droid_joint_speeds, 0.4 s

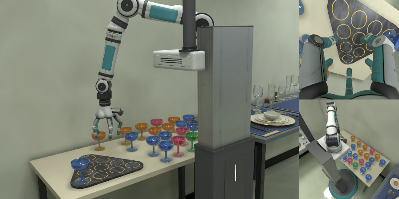R joints -50 66 98 1 15 -11, 372 374 921, 0 0 -100, 50 87 0, 100, tips 0 -58 146, 55 -18 146, 34 47 146, -34 47 146, -56 -18 146. Torso joints 980. Base. Camera -978 1059 1398, 80 -57 -20, -59 -81 -3

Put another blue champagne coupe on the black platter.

[0.47, 0.00, 0.17, 0.00, -0.17, -0.47, 0.36, 0.000, 0.000, 0.000, 0.000, 0.000, 0.000, 0.000, 0.000, 0.000, 0.000, 0.000, 0.000, 0.000, 0.000, 0.000, 0.000, 0.000, 0.000, 0.000]
